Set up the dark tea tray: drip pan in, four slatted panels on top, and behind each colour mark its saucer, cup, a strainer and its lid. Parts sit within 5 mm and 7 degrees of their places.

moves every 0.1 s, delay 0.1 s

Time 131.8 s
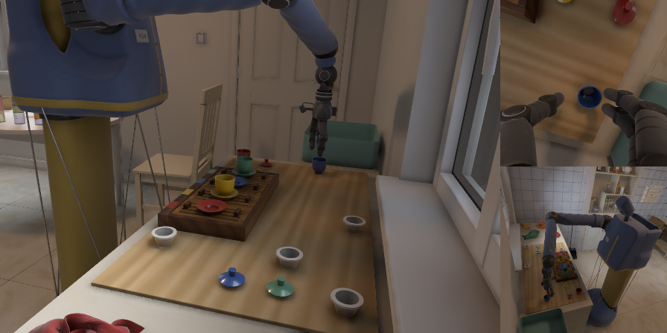C517 R568585606500600500499500600067t500454676i515544678m485544678e514458520

hold
hold
R499498500
hold
hold
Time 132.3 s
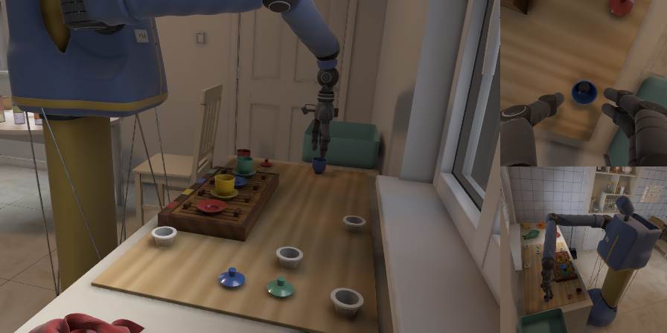C517 R569586606501600500499500600067t500454676i515544678m485544678e514459521

hold
R499499501
R499500501
R499507501
R499515501500499499500
R499519501
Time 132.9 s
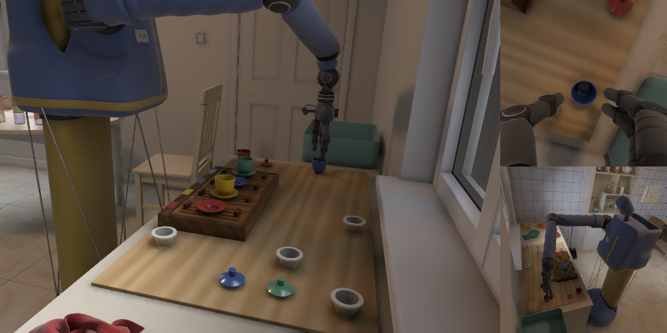C517 R569588607501600500499500600067t500454676i515544678m485544678e514461522

R500519500
R499516500
R499512501
R499505501
R499501501e501499506
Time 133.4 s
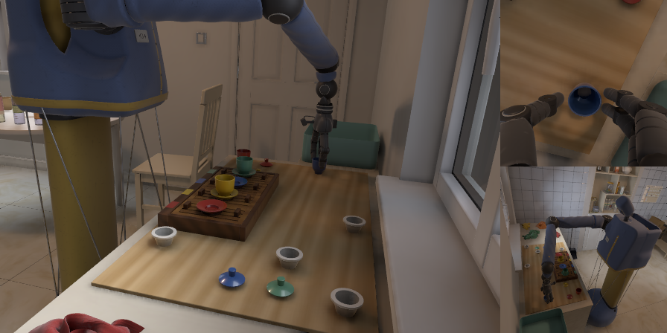C517 R569597606501600500498500600067t500454676i515544678m485544678e515466522

Re501498505
hold
hold
hold
hold
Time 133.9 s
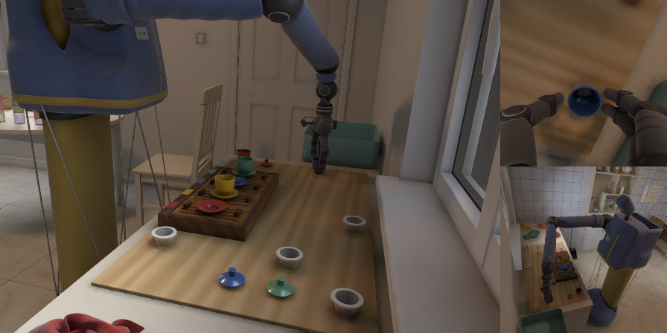C517 R569597606502600500498500600067t500454676i515544678m485544678e515465523

Rt500505500i500495500m500495500
hold
Rt500505500i500495500m500495500
Rt500505500i500495500m500495500
Rt500505500i500495500m500495500
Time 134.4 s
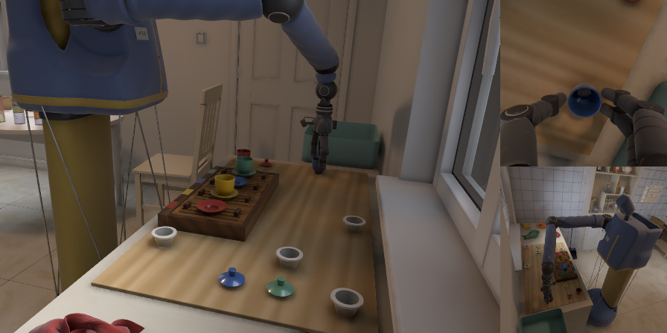C517 R569597606502600500498500600056t500460676i515539678m485539678e515465523

Rt500505500i500495500m500495500
Rt500505500i500495500m500494500
Rt500505500i500495500m500494500
Rt500502499i500499499m500498499
Rt500507498i500496498m500495498
Rt500511497i500492498m500492498
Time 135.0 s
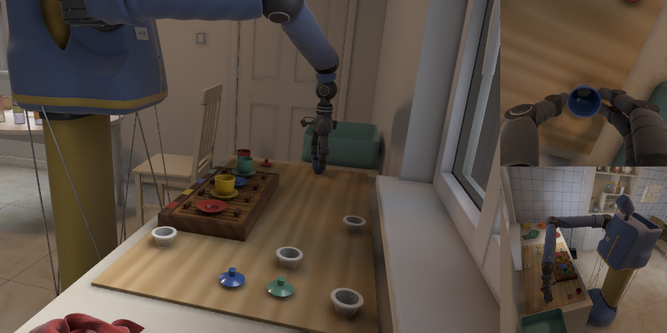C517 R569597606502600500498500600048t500464677i515534678m485534678e515465523

Rt500512497i500491498m500491498
R498494500t500512497m500491498
R497485499
R492477494
R482473485
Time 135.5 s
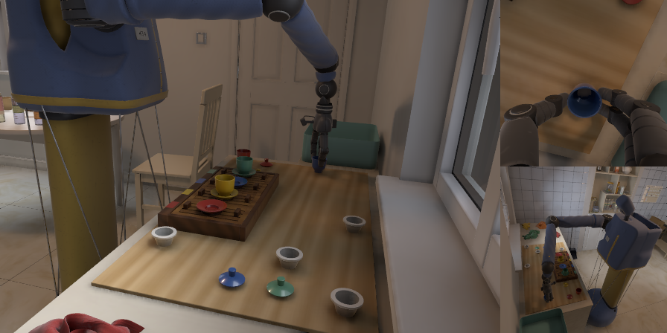C517 R568594606502600501498500600046t500465676i515534677m485534678e514462520

R472473477
R465477470499500501500e487484462
R462482466e485484461
R460486465e483489459
R460488465e481491458
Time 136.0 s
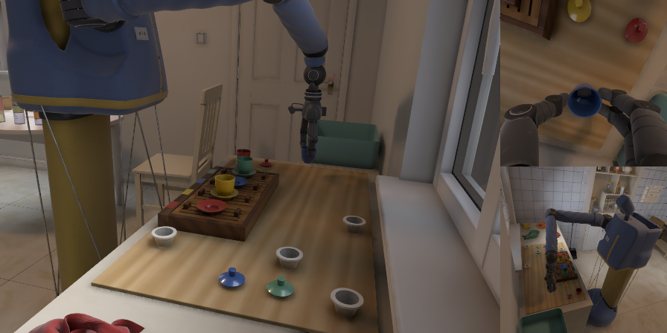C517 R552582591502600500498500600046t500465676i515534677m485534678e506453499

R459489464e479493457
R459490465e478494459
R459490465e476494459
R459490465e474494459
R459490464e472494460
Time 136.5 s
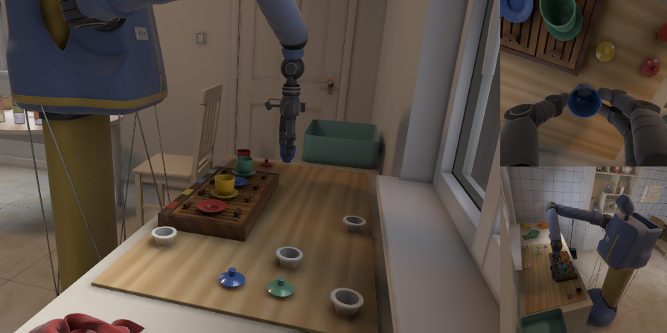C517 R533577573502600500498500600046t500465676i515534677m485534678e496449480

R459490464e470495460
R459490464e467496459
R459491465e466497461
R459494465e464499461
R460498465e462502461
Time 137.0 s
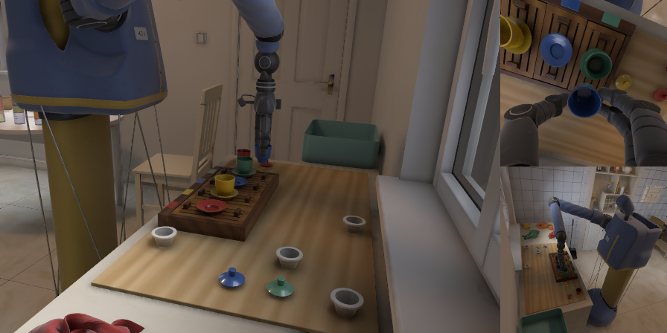C517 R509572551502600500498500600046t500465676i515534677m485534678e475446455

R461504466e462508463
R468512472e469513470
R478520482e481517480
R488519491e491515490
R496510498
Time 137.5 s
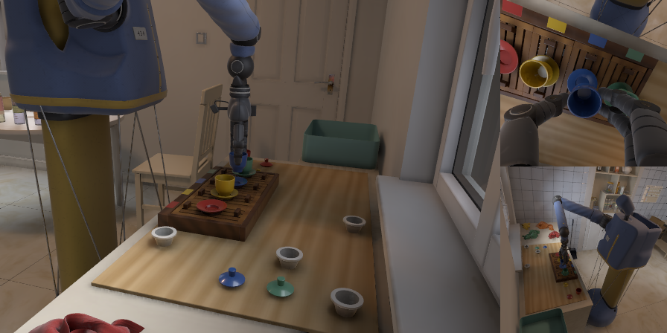C517 R492579536501600500498500600046t500465676i515534677m485534678e463452442

R499501501
hold
hold
hold
hold
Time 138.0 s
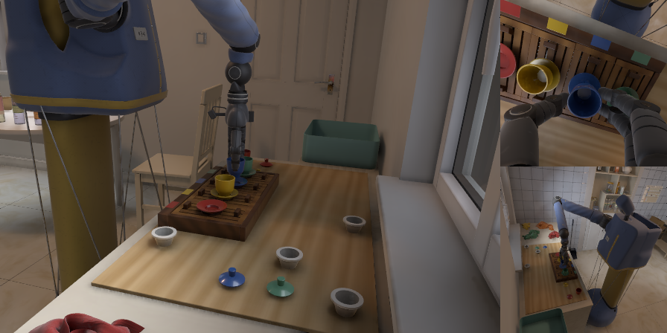C517 R492580536501600500498500600046t500465676i515534677m485534678e463452442

hold
R499507501500501501500
R499514502
R499515502501500500500
R499510501
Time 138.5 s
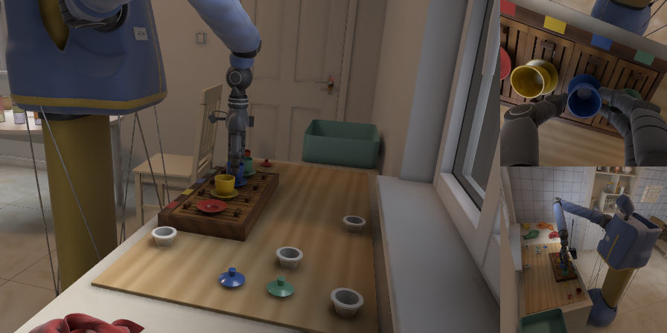C517 R492585536500600500499500600046t500465676i515534677m485534678e464455443

R499505501
hold
R499499502
hold
Rt500509498i500494499m500493499
Rt500503500i500498500m500498500
Rt500499500i500501500m500501500
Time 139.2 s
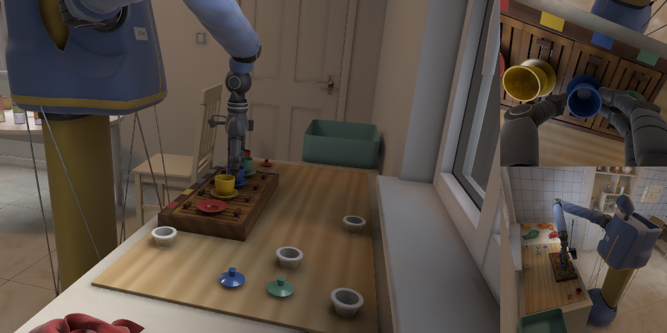C517 R492587536501600501499499600047t500465676i515534678m485534678e464457442

Rt500498500i500502500m500502500
Rt500497500i500503500m500503500
Rt500496500i500504500m500504500
Rt500492500i500508500m500508500
hold
Rt500495500i500505500m500505500
hold
